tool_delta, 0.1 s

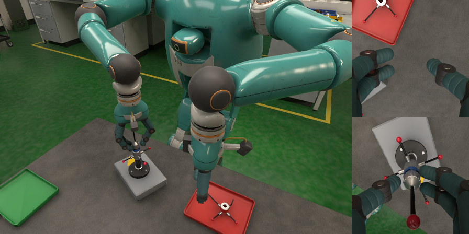R -121 460 502, 0 100 0, -95 0 -30, 22, tips 0 -20 145, 12 19 147, -12 19 147. L 53 409 311, 0 100 -1, -13 -1 -99, 39, tips 0 29 146, 12 -28 147, -12 -27 146. Base. Camera 613, 0 59 81, 100 1 0

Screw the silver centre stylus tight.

R499501500500500444501t500501500i500500500m500500500 L500500500500500500501t500500500i500500500m500500500 B500500500
